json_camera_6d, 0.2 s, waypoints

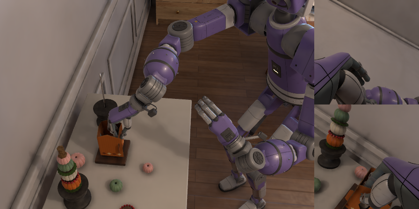R -134 112 1140, -9 80 59, -99 -3 -11, 0, tips 15 39 124, 21 53 126, 3 51 126, -13 48 122. L 159 -1 1029, -49 -66 57, 45 37 82, 40, tips 15 -19 124, 21 -74 125, 4 -74 125, -13 -75 122. Base. Camera 994, -1 -72 -69
{"right": {"position": [-0.134, 0.112, 1.140], "rotation": [0.073, 0.594, -0.801, -0.994, -0.026, -0.109], "gripper": 0.000, "thumb": [0.015, 0.039, 0.124], "index": [0.021, 0.053, 0.126], "middle": [0.003, 0.051, 0.126], "ring": [-0.013, 0.048, 0.122]}, "left": {"position": [0.159, -0.001, 1.029], "rotation": [0.750, -0.651, -0.116, 0.445, 0.367, 0.817], "gripper": 0.040, "thumb": [0.015, -0.019, 0.124], "index": [0.021, -0.074, 0.125], "middle": [0.004, -0.074, 0.125], "ring": [-0.013, -0.075, 0.122]}, "base": [0.000, 0.000, 0.000]}

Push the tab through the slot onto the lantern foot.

{"right": {"position": [-0.134, 0.115, 1.144], "rotation": [0.074, 0.601, -0.796, -0.993, -0.030, -0.114], "gripper": 0.000, "thumb": [0.015, 0.047, 0.122], "index": [0.020, 0.047, 0.124], "middle": [0.004, 0.049, 0.124], "ring": [-0.012, 0.047, 0.121]}, "left": {"position": [0.159, -0.002, 1.029], "rotation": [0.750, -0.651, -0.116, 0.445, 0.367, 0.817], "gripper": 0.040, "thumb": [0.015, -0.019, 0.124], "index": [0.021, -0.074, 0.125], "middle": [0.004, -0.074, 0.125], "ring": [-0.013, -0.074, 0.122]}, "base": [0.000, 0.000, 0.000]}
